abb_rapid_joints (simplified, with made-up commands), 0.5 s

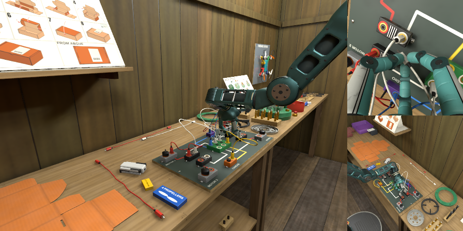R joints -2 27 60 -59 -95 -84, 512 -130 57, -3 -34 -94, 8 94 -34, 8, tips 0 -11 150, 11 7 152, -11 7 152. Torso joints 733. Base. Camera 82 690 396, 69 -68 -27, -71 -71 -3
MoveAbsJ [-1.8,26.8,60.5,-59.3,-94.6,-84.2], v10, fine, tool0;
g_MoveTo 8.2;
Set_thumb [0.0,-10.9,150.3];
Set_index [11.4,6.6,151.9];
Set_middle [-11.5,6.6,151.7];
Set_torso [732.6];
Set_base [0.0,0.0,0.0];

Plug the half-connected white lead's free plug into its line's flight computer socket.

MoveAbsJ [-1.8,26.6,64.1,-59.5,-96.7,-86.9], v40, fine, tool0;
g_MoveTo 0.0;
Set_thumb [0.0,1.6,144.1];
Set_index [-9.9,-5.6,138.8];
Set_middle [8.7,-5.5,138.5];
